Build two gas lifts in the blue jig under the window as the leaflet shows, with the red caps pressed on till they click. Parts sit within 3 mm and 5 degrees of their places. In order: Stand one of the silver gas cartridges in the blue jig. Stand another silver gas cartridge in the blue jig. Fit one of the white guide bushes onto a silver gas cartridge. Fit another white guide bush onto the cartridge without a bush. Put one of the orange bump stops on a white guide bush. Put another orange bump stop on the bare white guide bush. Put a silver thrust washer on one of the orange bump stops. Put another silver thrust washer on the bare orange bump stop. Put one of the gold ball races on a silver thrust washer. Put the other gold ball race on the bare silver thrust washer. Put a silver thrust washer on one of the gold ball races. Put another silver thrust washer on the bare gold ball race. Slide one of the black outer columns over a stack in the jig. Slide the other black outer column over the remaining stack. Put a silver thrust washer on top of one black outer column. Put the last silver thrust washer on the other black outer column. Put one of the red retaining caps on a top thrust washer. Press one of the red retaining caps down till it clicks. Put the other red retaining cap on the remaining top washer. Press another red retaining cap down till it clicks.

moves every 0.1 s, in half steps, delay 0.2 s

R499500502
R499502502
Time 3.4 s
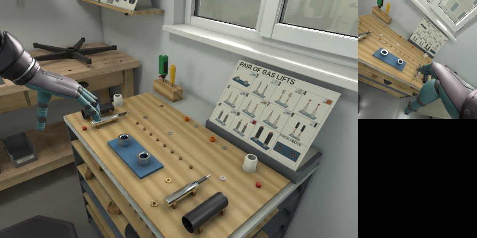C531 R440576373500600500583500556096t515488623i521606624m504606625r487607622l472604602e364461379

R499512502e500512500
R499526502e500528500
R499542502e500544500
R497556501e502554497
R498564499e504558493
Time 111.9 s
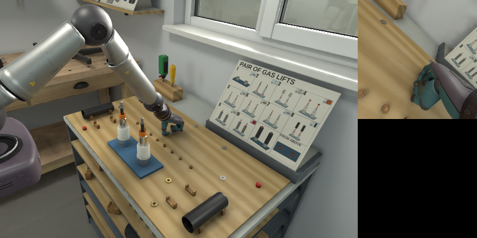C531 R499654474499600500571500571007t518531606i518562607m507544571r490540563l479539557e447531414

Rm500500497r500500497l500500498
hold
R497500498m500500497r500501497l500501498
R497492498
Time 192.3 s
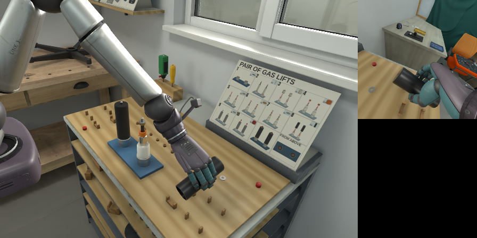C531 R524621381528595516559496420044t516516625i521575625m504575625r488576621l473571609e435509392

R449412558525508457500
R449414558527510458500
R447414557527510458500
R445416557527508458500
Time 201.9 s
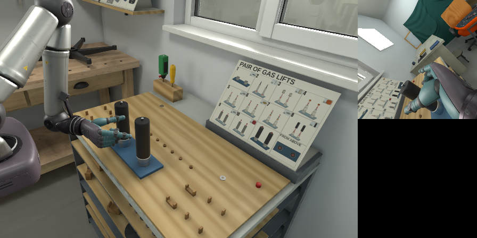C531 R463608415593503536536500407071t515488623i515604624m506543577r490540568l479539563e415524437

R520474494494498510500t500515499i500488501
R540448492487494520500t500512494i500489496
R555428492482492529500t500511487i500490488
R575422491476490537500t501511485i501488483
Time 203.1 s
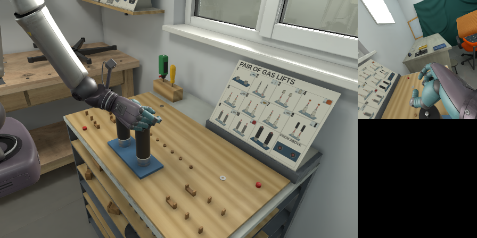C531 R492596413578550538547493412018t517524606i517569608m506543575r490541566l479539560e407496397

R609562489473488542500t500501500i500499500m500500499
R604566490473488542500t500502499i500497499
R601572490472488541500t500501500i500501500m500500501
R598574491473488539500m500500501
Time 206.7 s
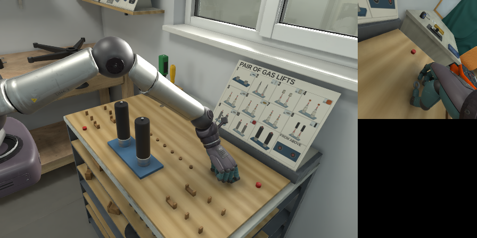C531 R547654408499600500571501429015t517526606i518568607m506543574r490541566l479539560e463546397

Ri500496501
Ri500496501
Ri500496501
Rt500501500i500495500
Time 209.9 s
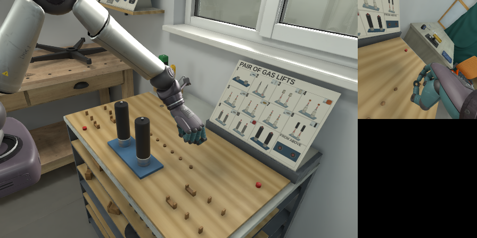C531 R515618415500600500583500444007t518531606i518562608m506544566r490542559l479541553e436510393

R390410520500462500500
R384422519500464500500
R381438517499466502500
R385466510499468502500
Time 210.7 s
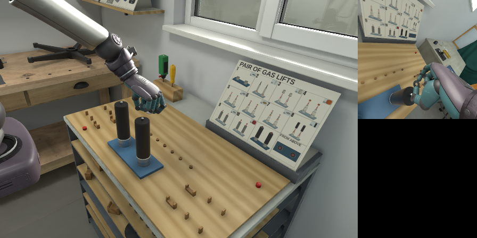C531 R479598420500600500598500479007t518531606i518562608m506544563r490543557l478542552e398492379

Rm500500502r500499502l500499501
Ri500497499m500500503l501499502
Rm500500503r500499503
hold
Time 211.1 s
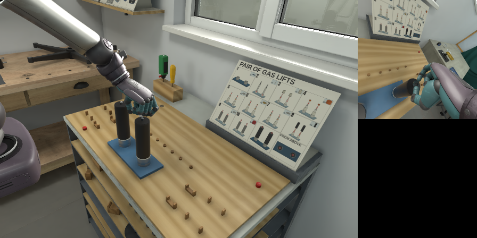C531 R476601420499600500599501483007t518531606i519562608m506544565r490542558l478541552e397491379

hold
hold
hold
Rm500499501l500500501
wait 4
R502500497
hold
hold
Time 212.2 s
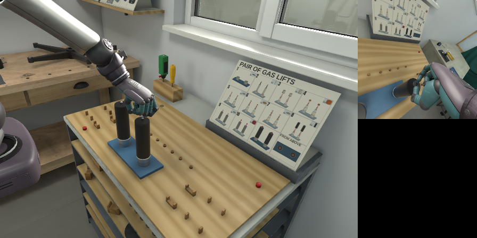C531 R476601420499600501599501483007t518531606i518562608m506543568r490542560l478540554e397491379

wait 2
R499502497
R499504494
R497508493498500499500
R497510493
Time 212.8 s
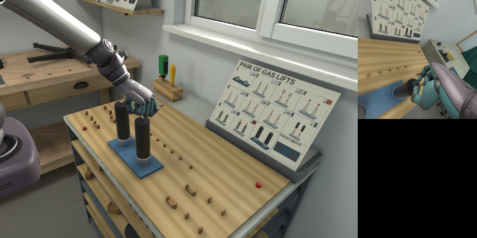C531 R477601420499600501599501483007t518531606i518562608m506543568r490542560l478540554e398491379

R499514494
R499514497
R499516497
R499514497
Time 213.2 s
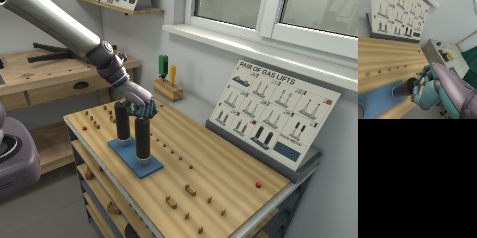C531 R476603420500600500599500483007t518531606i518562608m506543568r490542560l478540554e399492380

R499512497
hold
hold
hold
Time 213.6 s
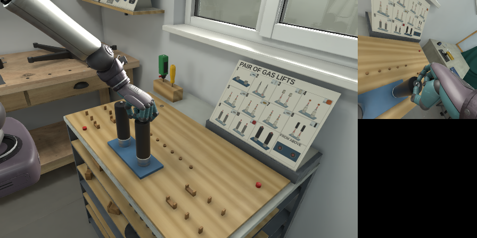C531 R476605419500600500599500483007t518531606i518562608m506543568r490542560l478540554e400492380

R499500497
Rt499502499i501496498m500501499
Rr500500499l501500499
R498500499
hold
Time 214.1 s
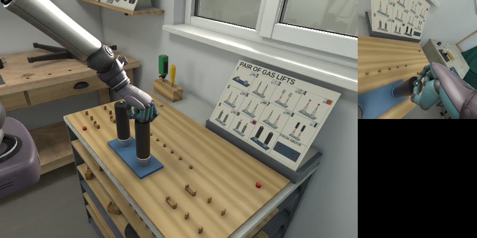C531 R476605419500600500599500483007t518531606i518562608m506544567r490542560l478540554e400492380

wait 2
Ri500497499
Rt500501500i500499500
R499498497t500499500i500501500
Rt500496500i500504500
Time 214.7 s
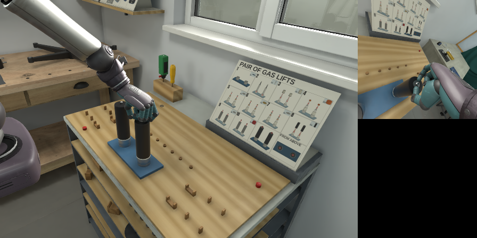C531 R476605419500600500599500483007t518531607i518562608m506544567r490541559l479540554e400492380

Rt500495501
Rt500497500i500504500m500500502r500500502l500500502
Rm500499505l500500503
Rt500501499m500499505
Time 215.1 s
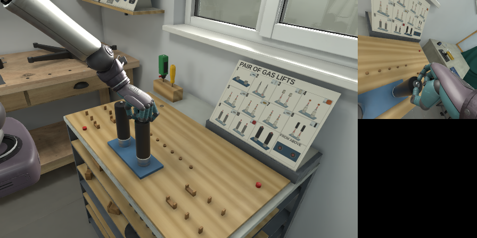C531 R476605419500600500599500483013t518527607i518565608m506544567r490541559l479540554e400492380

Rm500500504r500500502
Rm500500503r500500502l500500502
R500496500r500500502
R500482504r500500502
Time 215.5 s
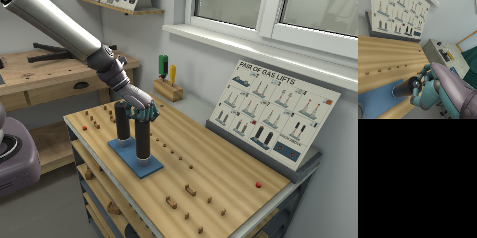C531 R476605419500600500599500483013t518527606i518567608m506544573r490541562l478540557e400492380

R499470516500498500500r500500502l500500501
R503478547500492500500
R506496580500484500500t499498500i499501500r500499501
R510522611502478501500r500499501l501499501
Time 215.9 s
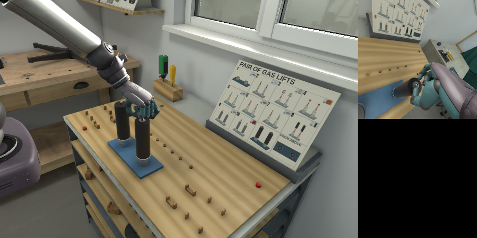C531 R476603421500600500599500484013t518527606i518567608m506543574r490541565l478540558e399492380

R512538626502476501500t500499500
R512548633502474501500
R511552635500474500500
R509552636501474498500
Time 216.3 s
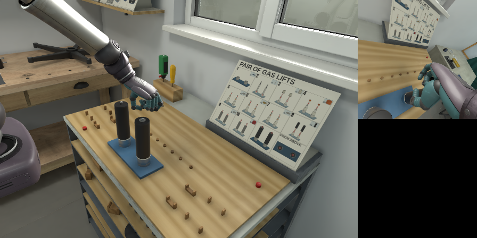C531 R478606438499600500600501495015t517526606i517568608m506543574r490540566l479539559e407494384

R510554634501474498500
R510554634503474499500
R510552634503474499500
R510552634503474499500
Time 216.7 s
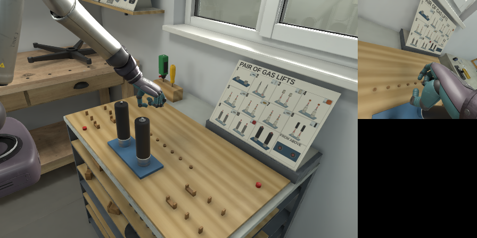C531 R480614459499600499600501509015t517526606i517568608m506543574r490540566l479539559e421501396

R510550634503476499500
R509550636
R509548636501490498500
R507550635
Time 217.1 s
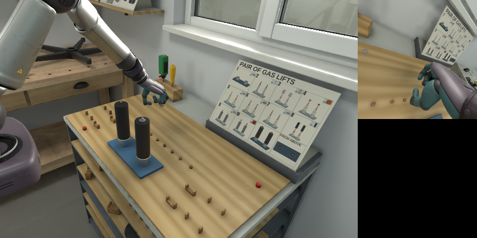C531 R482623481499600500597501523015t517526606i517568608m506543574r490540566l479539559e431511408

R507550635
R507550635
R507550635e502614594
R506552632e495624594
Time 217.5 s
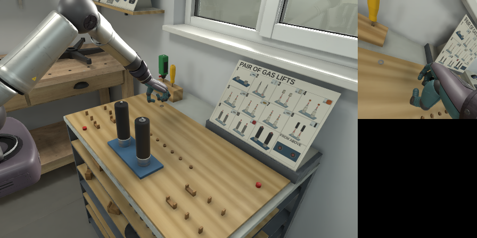C531 R484632506499600500597501526015t517526606i517568608m506543574r490540566l479539559e437530425

R507552627e487634591
R505552615e482638581
R506550596e475634569
R503544566e477610552
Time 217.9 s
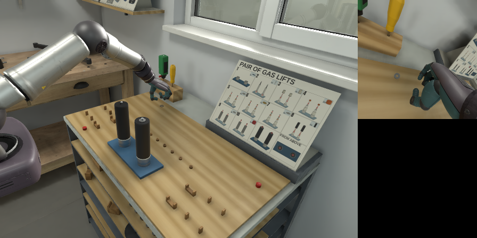C531 R485639524499600499597501526015t517526606i517568608m506543574r490540566l479539559e437544436

R503536540e480578532
R501522517
hold
hold
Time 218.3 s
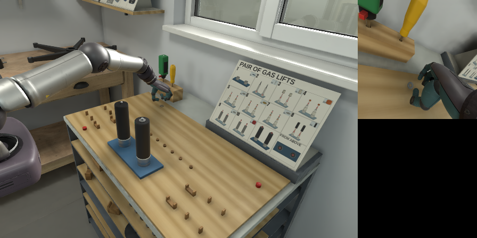C531 R485646535499600500597501526015t517526606i517568608m506543574r490540566l479539559e434562446

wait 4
R499498497
hold
hold
R499516497501498503500
R501532498
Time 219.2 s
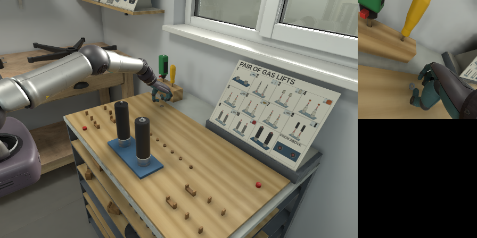C531 R485647536500600500597500526015t517526606i517568608m506543574r490540566l479539559e433565447

R501542498
R501538498
R499524497
hold
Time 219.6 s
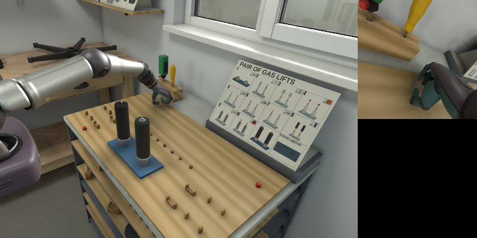C531 R485652536498600500596501526015t517526606i517568608m506543574r490540566l479539559e433568447

hold
Rt500505500i500495500
hold
hold
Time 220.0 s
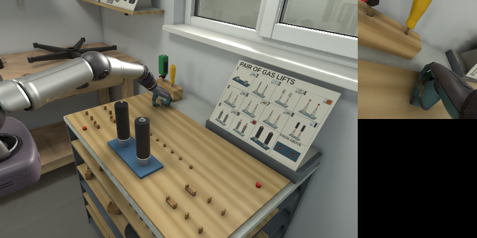C531 R485654536499600500596501526014t517526606i517567607m506543574r490540566l479539559e433570447

Rt500502500i500495500
hold
Rt500502500i500495500
Rt500499499i500499499
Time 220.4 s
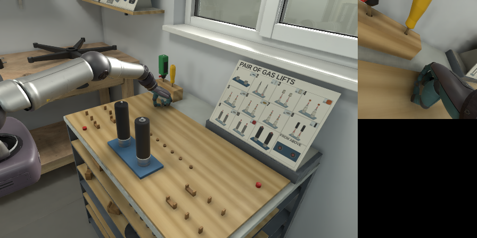C531 R486654536499600500596501526007t517531606i518563608m506543574r490540566l479539559e433570447

Rt501502498i501497498m500500497r500500498l500500498
Rt501503498i501496498r500500497
Rt501504499m500500497l501500497
Rt500504499i501495499m500500497r500500497
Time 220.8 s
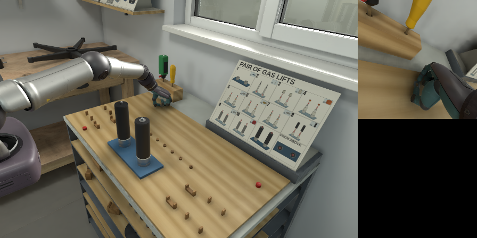C531 R486654536499600500596501526007t518531606i518562607m506543573r490540565l479539558e433570447

Rm500500497r500500497l501501498
Rm500500497l500500498
Rt500504498m500500497r500500497l500500498
hold
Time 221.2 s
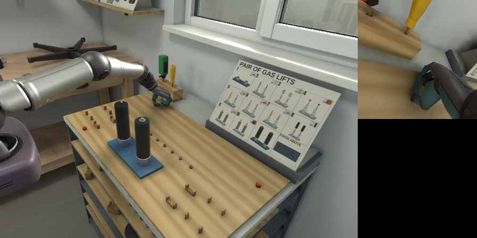C531 R486654536499600500596501526007t518531606i518562608m506543569r490540561l479540556e433570447

R497500498i500495498m500500497r500501497l500501498
R498492496
R495480492
R491464477m500501498r500501498l500501498
R484448459
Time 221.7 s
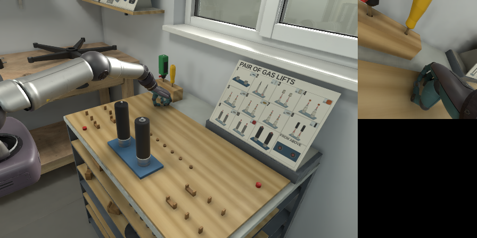C531 R485654536499600500596501526007t518531606i518562608m506544565r490541558l478540553e433570447

R475436432
R466428408r499502499
R458424391e498348432
R455422381
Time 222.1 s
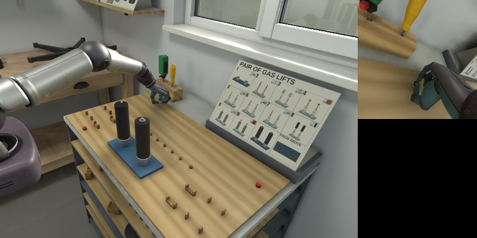C531 R483648532499600500596501526007t518531606i518562608m506545563r490542556l478541551e435558444

R452422377
R452420377
R452420377
R453420380
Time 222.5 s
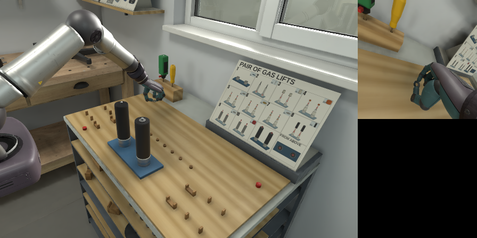C531 R476634512499600501596501527007t518531606i518562608m506545563r490543556l478541551e433529429

R453420380
R455420381
R455420381
R456420379
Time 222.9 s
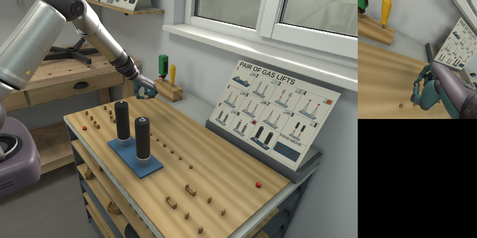C531 R468622494499600501596501526007t518531606i518562608m506545563r490543556l478541551e427512414

R457420378
R459424377
R463430375
R466440374
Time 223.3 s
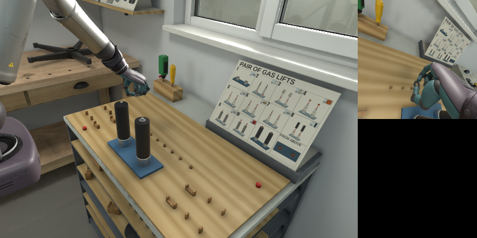C531 R462611477499600501596501526007t518531606i518562608m506545563r490543556l478541551e419502402

R469456381
R474472391
R480492419
R486504444
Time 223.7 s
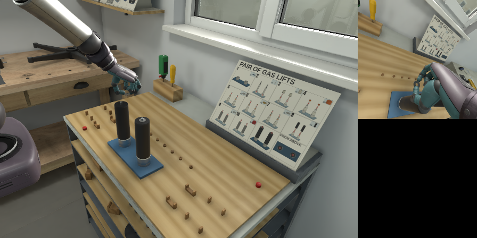C531 R456601458499600501596501526007t518531606i518562608m506545563r490543556l478541551e403493385

R493510470
hold
R500502493
hold
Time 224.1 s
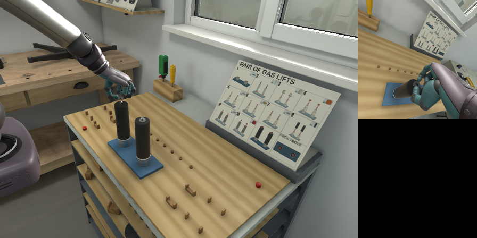C531 R454601447499600500596501526007t518531606i518562608m506545563r490543556l478541551e394491379

hold
hold
hold
hold
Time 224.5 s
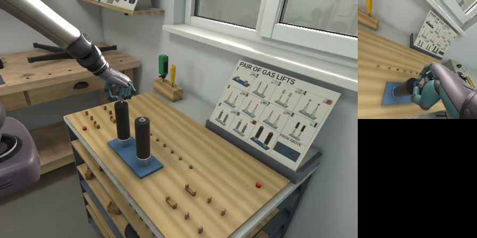C531 R454601447498600500596501526007t518531606i518562608m506545563r490543556l478541551e394491379

hold
R501502498
R501504498
R501508498
R501512498
R501514498
R501514498t499504498i501494497
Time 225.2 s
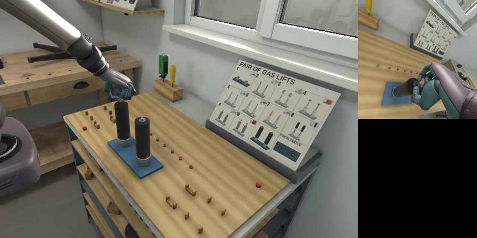C531 R454602447498600500596501526007t518531606i518562608m506545563r490543556l478541551e395491380

R499514497
R499512497
R499510497
hold
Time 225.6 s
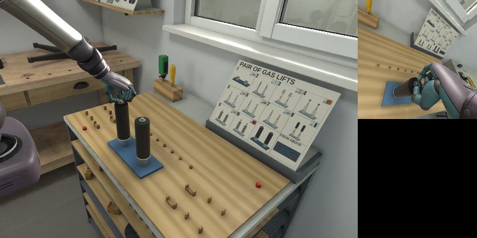C531 R454605447498600500596501526007t517531606i518562608m506545563r490543556l478541551e397491381

hold
R499498497
hold
hold
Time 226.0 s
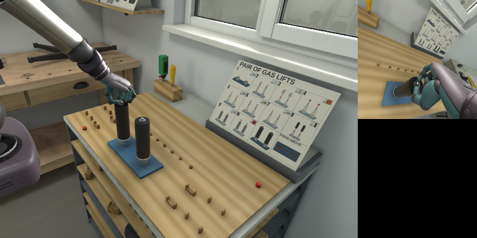C531 R454605447499600500596501526007t517531606i518562608m506545563r490543556l478541551e398491381

hold
hold
hold
hold
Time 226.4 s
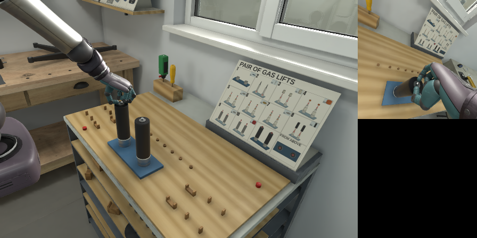C531 R454605447498600500596501526007t517531607i518562608m506545563r490543556l478541551e398491381

Rt500503499i501495498
Rt500501499i501498499
Rt500499500i500501500
Rt500497501i499503500
Rt500496500i499504500
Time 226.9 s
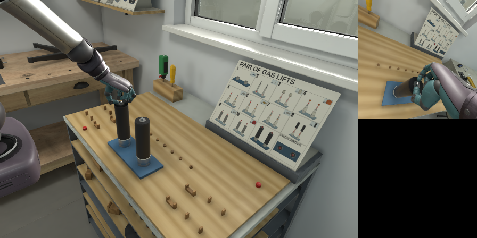C531 R454605447499600500596501526007t517531607i518562608m506545563r490543556l478541551e398491381

Rm500499504r500499502l500499501
Ri500502500m500499507r500498506l501498505
Rm500499507r500499504l500499504
Rm500500506r501497504l501499503
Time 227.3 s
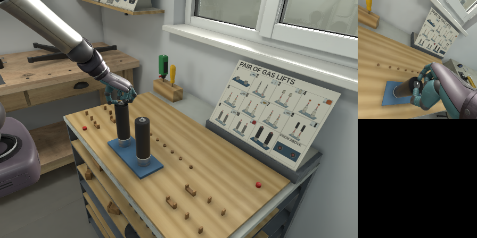C531 R454605447499600500596501526013t517527607i517566608m506544565r490542557l478541551e398491381

Rm500500504r501498504l500500502
Rm500500503
R497486501r500500502l500500502
R493470503r500500502
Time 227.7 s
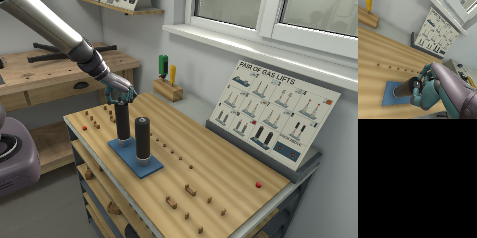C531 R454605447499600500596501526013t517527607i517566608m506543573r491539563l478539556e398491381

R477466521501506498500l501500502
R452474543501514498500t500499500i500502500
R427500563500522500500r499501501
R412526572498526499500l500500501
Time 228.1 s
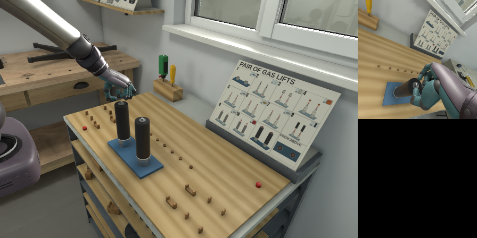C531 R452602448499600500597501525013t517527607i517567608m506543574r491539565l479539558e395491380

R404552569498528499500
R400572560500530500500
R402586547501530498500
R404594536501530498500
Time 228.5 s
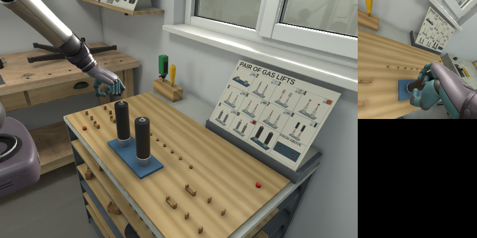C531 R439606459499600500599501511015t517526607i517568608m506543574r490540566l479540559e401493387

R405600530501530498500
R406602528500530500500
R409602528500530500500
R410600530500530500500
